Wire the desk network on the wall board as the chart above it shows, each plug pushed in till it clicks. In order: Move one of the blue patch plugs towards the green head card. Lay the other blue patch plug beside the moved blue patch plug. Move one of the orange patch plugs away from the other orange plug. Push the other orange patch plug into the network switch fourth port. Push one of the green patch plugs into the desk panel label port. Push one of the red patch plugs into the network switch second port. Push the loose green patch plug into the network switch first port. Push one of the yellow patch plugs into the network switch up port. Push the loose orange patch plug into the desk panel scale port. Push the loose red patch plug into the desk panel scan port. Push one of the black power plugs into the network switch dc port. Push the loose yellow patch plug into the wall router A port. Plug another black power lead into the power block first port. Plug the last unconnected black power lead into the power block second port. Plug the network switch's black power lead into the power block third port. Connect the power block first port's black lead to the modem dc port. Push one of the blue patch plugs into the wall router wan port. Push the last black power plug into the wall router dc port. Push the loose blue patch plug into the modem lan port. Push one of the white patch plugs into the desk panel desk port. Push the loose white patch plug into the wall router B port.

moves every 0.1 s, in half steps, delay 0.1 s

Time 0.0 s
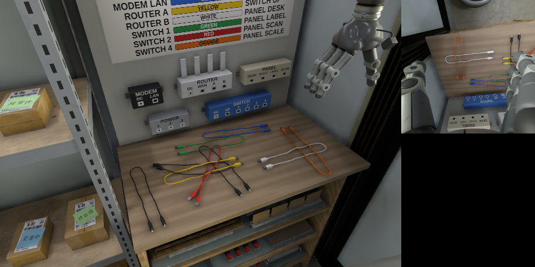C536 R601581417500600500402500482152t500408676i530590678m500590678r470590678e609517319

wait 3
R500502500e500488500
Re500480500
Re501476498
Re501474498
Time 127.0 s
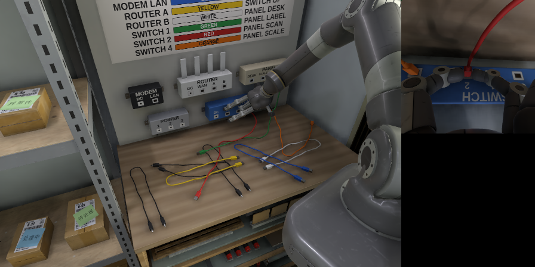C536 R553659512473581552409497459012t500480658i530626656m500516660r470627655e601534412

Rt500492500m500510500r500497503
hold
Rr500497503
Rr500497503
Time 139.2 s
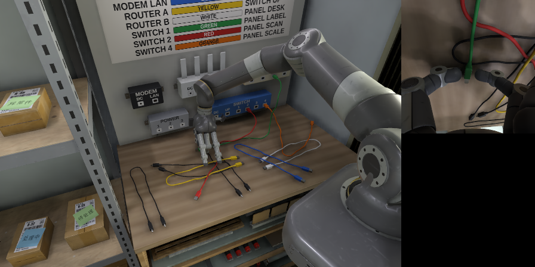C536 R494676462490599487535491407021t500477658i530625657m500521660r470625657e571559420

hold
hold
hold
Rt500503501m500496500
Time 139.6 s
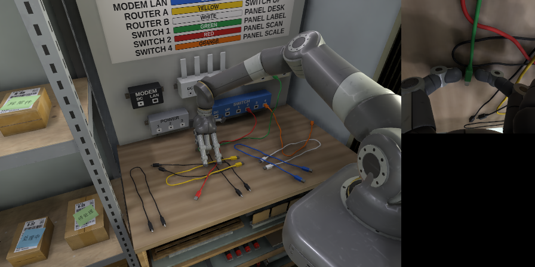C536 R494677462490599487535492407021t500477657i530625657m500521660r470625657e571560421

Rt500504501m500495500
Rm500495500
Rt500504500m500495500
Rt500503500m500495500
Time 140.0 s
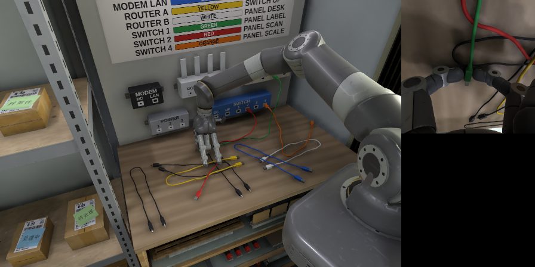C536 R494677462490599487535492407013t500481658i530625657m500517660r470625657e571560421

Rt500503500m500495500
Rt500502499i500499501m500494497r500499501
Rt500509494i500495504m500483488r500494505
Rt500516489i500493506m500473479r500493506
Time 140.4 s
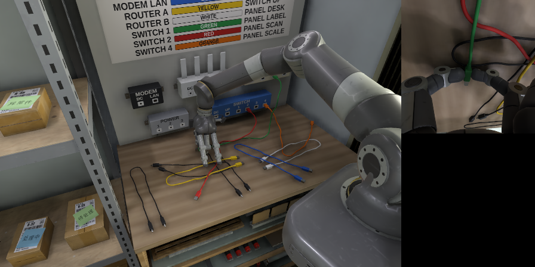C536 R494677462490599487535492407008t500482657i530624657m500514660r470624657e571560421

Rt500518488i500493506m500471478r500492506
R500496500t500518489i500492506m500470478r500492506
R500492500i500492506r500492506
R500484500t500518489i500492506r500492505
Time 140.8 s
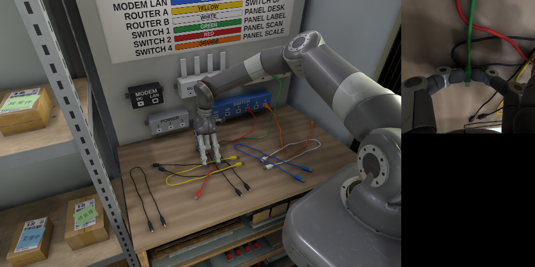C536 R494677462490599487535491407005t500484656i530616664m500513659r470614665e571560421

R500474500i500492505m500469478r500492505
R500466500t500519489i500492505r500492505
R500470500i500492505r500492505
R500480500i500492505r500492505
